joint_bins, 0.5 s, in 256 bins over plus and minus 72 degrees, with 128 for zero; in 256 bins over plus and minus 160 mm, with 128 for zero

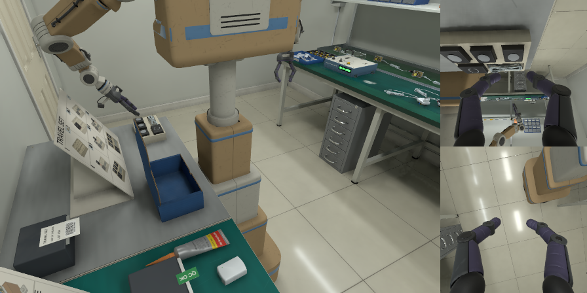R joints 28 24 39 46 -41 -104 -78, 295 -523 959, -33 12 -94, 25 97 4, 46, tips 0 -31 146, 0 31 146. L joints 40 53 -77 73 -47 19 -79, 315 293 944, 0 -61 -79, 100 0 -1, 46, tips 0 32 146, 0 -31 146. Torso joints 749. Base. Camera -838 402 1480, 75 -35 -56, -43 -90 -1

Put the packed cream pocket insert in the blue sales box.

128 128 128 128 128 128 128 92 128 128 128 128 128 128 115 135 137 146 139 114 149 244 128 162 128 128 97 129 128 128 128 128
